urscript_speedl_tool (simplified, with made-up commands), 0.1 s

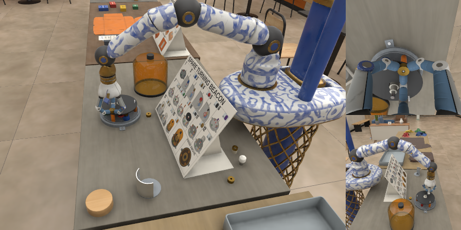R -227 661 884, 1 100 0, -90 1 43, 18, tips 0 -17 131, 15 8 132, -14 8 132. Base. Camera 722, 2 60 80, 100 -4 0

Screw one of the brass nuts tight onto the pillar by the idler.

speedl(in_tool([0.000, 0.000, 0.000, -0.04, 0.01, 2.04]), a=5)
rq_move(249)
set_thumb([0.000, 0.000, 0.000])
set_index([0.000, 0.000, 0.000])
set_middle([0.000, 0.000, 0.000])
set_base([0.000, 0.000, 0.00])
